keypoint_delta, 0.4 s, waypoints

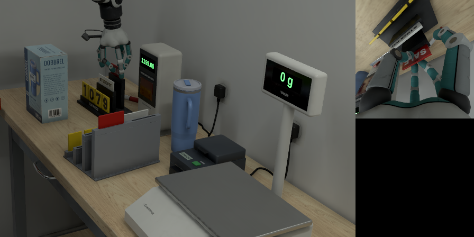R -174 639 2001, 11 99 8, 81 -14 57, 17, tips 0 -16 146, 67 -22 147, 9 13 147, -10 14 146, -67 -22 147. Camera 791, 2 38 93, 100 -6 0

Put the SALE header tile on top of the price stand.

R486442490505500503497501498t500500500i500501500m501501500r499501500l500501500
